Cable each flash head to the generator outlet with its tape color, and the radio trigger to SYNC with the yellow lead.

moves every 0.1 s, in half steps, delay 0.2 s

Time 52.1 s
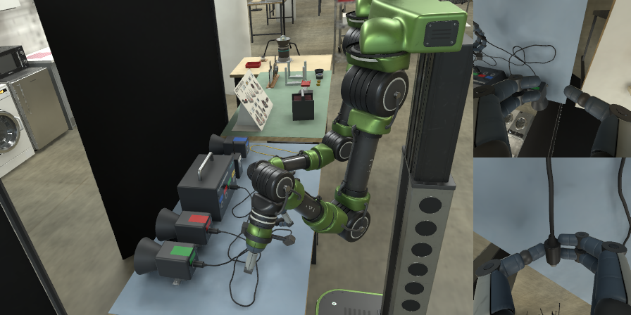C530 R519731521498599511430491570015t500484627i512516630m488516630e586677564 L497675423482593531469525408032t500525630i512476630m488476630e565678457

R475472561510440551500
R472478560519436547500
R471482560528430541500
R471486560533426536500
R470488558539424528500
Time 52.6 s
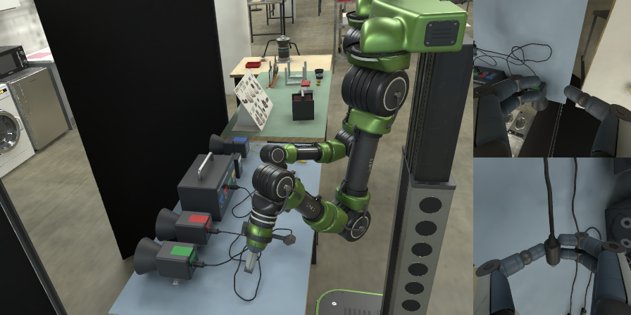C530 R512724533460592503416462539014t500484626i512516630m488516630e599679571 L497675424482593531469525408032t500525630i512476630m488476630e565678457

R470492558544422521500
R466494559550420511500t500519487
R465498561552420503500
R459502563554422492500
R455504564551426482500
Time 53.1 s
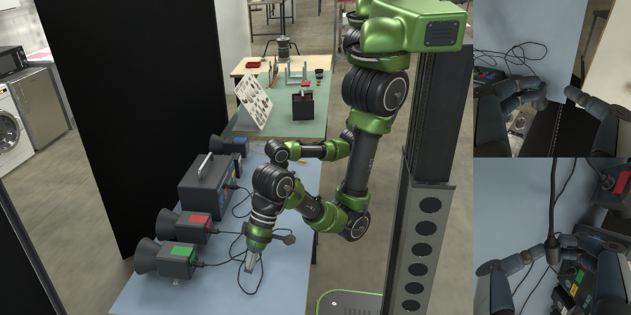C530 R505722545443582499420444480014t500484626i512516630m488516630e602680573 L497675424482593531469525408032t500525630i512476630m488476630e565678457

R451510566549430471500
R448514567543436462500
R443522566534444451500
R441528565527452449500
R443534558519452457500
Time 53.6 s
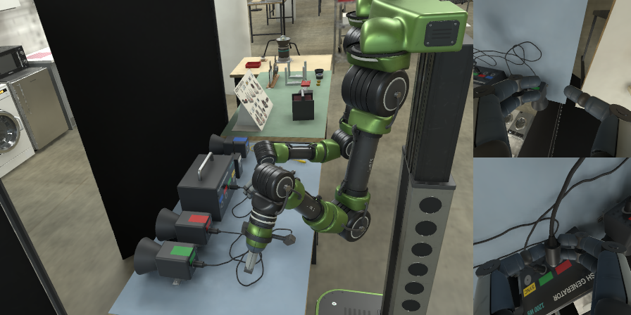C530 R495723558455589500440470426014t500484626i512516630m488516630e592679570 L497675424482593531469525408032t500525630i512476630m488476630e565678457

R447540549512450473500
R457542536505452487500
R467538526503460495500t500519488i500481488m500481489
R481524515502474500500
hold
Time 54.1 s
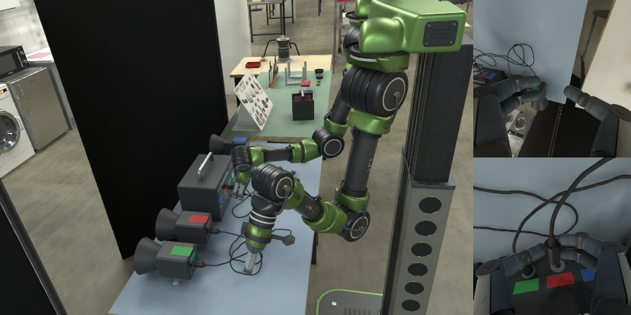C530 R484731569480598502466495406014t500484626i512516630m488516630e574674568 L497675423482593531469525408032t500525630i512476630m488476630e565678457

Rt500518490i500482490m500483490
Rt500514493i500485491m500485492
Rt500513494i500486492m500487493
hold
R498500500498498500500
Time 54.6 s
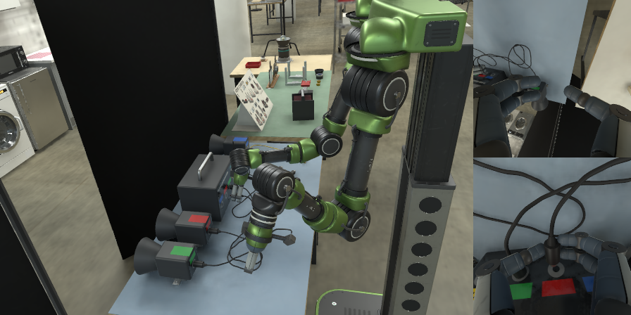C530 R481734571480598500477496403015t500484627i512516630m488516630e573673568 L497675423482593531469525408032t500525630i512476630m488476630e565678457

R488500501498492500500
R482500502498490498500
R480500504
R485500505
R487498505
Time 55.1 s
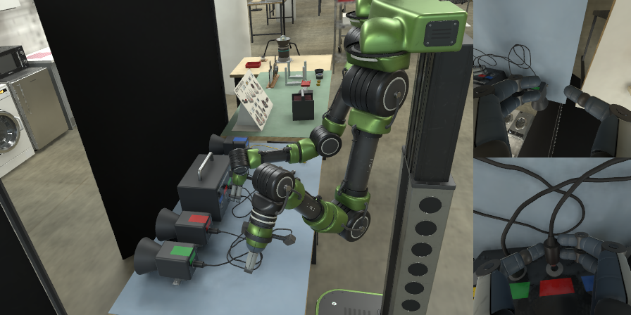C530 R479734570480598499480495402015t500483628i512516630m488515630e572673568 L497675424482593531469525408032t500525630i512476630m488476630e565678457

R487498505
R487498505
R489498505
Rt500515492i500485492m500486493
Rt500517489i500484490m500485491
